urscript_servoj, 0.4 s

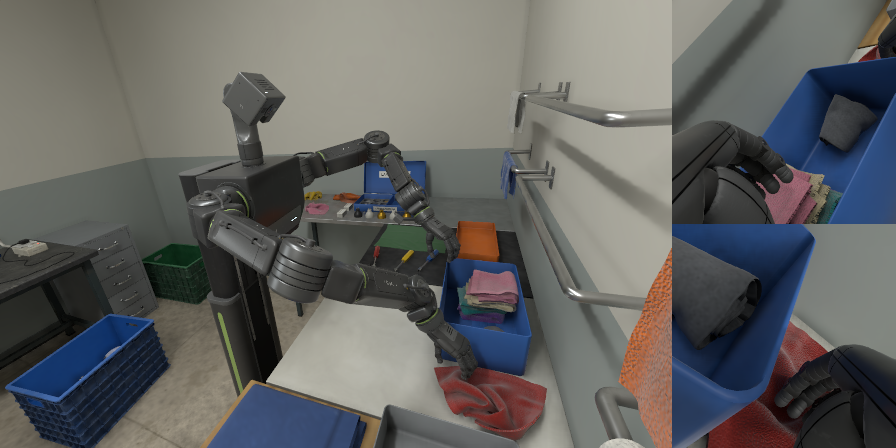R joints 85 25 -120 82 45 -52 94, 612 -126 849, 0 0 -100, 99 -16 0, 45, tips 12 11 105, 18 68 105, 3 68 106, -10 68 102, -23 70 91. L joints 106 46 -124 110 50 -35 64, 559 139 985, 11 -5 -99, -89 43 -12, 44, tips 12 -11 105, 18 -67 105, 3 -68 105, -10 -68 102, -23 -70 92. Torso joints 761. Base. Camera 618 -715 1447, -38 84 -38, 92 38 -9
servoj([1.4831, 0.4361, -2.0867, 1.4279, 0.7787, -0.9038, 1.6472]) # right
rq_move(114) # right
set_thumb([0.012, 0.011, 0.105]) # right
set_index([0.018, 0.068, 0.105]) # right
set_middle([0.003, 0.068, 0.106]) # right
set_ring([-0.010, 0.068, 0.102]) # right
set_little([-0.023, 0.070, 0.091]) # right
servoj([1.8536, 0.8083, -2.1674, 1.9213, 0.8653, -0.6038, 1.1118]) # left
rq_move(117) # left
set_thumb([0.012, -0.011, 0.105]) # left
set_index([0.018, -0.067, 0.105]) # left
set_middle([0.003, -0.068, 0.105]) # left
set_ring([-0.010, -0.068, 0.102]) # left
set_little([-0.023, -0.070, 0.092]) # left
set_torso([0.761])
set_base([0.000, 0.000, 0.0000])

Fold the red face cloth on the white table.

servoj([1.4503, 0.4095, -2.0842, 1.3842, 0.7658, -0.8969, 1.6595]) # right
rq_move(112) # right
set_thumb([0.012, 0.010, 0.104]) # right
set_middle([0.004, 0.068, 0.106]) # right
set_ring([-0.010, 0.067, 0.102]) # right
set_little([-0.023, 0.069, 0.092]) # right
servoj([1.8609, 0.8531, -2.2098, 2.0272, 0.9408, -0.5133, 0.9004]) # left
rq_move(115) # left
set_thumb([0.013, -0.011, 0.105]) # left
set_base([0.000, 0.000, -0.0001])
